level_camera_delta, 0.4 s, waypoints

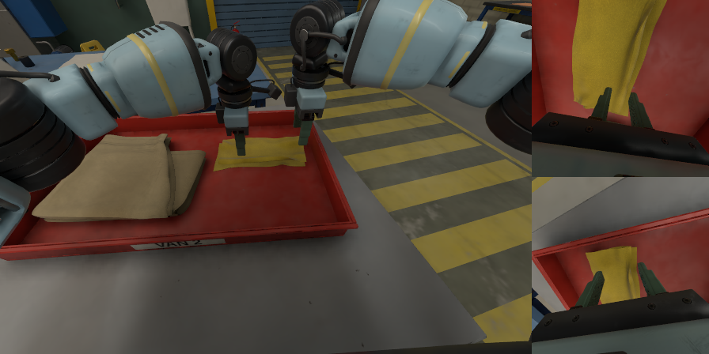R 86 278 403, 1 100 5, 8 5 -100, 60. L -64 315 391, -1 100 2, 7 2 -100, 31. Base. Head -3 48. Camera 372, 0 74 67, 100 0 0

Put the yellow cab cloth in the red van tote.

R500500500 L507537496498500500499 B500500500
